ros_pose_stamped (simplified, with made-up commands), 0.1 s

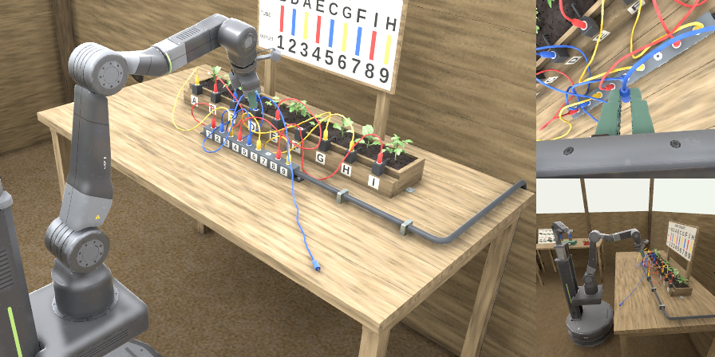R 614 -35 196, 36 13 -92, -45 -84 -29, 10. Base. Camera -504 -1163 866, 63 59 -50, 70 -71 4
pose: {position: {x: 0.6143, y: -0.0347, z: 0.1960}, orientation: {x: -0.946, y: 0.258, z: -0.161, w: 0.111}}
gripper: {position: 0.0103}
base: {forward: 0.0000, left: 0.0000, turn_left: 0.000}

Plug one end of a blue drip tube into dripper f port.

pose: {position: {x: 0.6797, y: -0.0591, z: 0.1984}, orientation: {x: -0.952, y: 0.159, z: -0.251, w: 0.068}}
gripper: {position: 0.0000}
base: {forward: 0.0000, left: -0.0001, turn_left: 0.000}
